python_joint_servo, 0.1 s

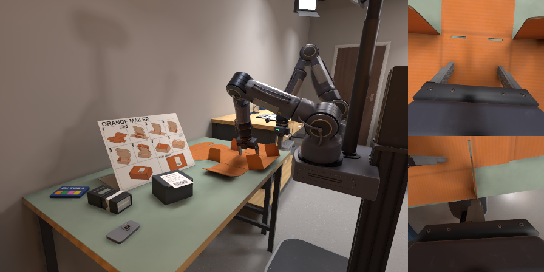R joints -16 32 -3 135 -45 26 59, 300 -138 81, -1 0 -100, -3 -100 0, 0. L joints 3 68 29 96 -51 29 -35, 453 -65 18, -1 -43 -90, -100 2 0, 98. Torso joints 508. Base. Camera -46 1089 415, 57 -79 -23, -81 -59 2
right.servo_j([-0.287, 0.552, -0.047, 2.358, -0.782, 0.448, 1.022])
right.gripper.move(0.000)
left.servo_j([0.050, 1.178, 0.514, 1.672, -0.885, 0.499, -0.608])
left.gripper.move(0.098)
torso.move(0.508)
base.move(0.000, 0.000, 0.000)

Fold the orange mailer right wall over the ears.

right.servo_j([-0.226, 0.529, 0.012, 2.268, -0.710, 0.539, 0.913])
left.servo_j([0.043, 1.187, 0.499, 1.678, -0.896, 0.485, -0.601])
left.gripper.move(0.099)
torso.move(0.507)
base.move(0.000, 0.000, 0.001)
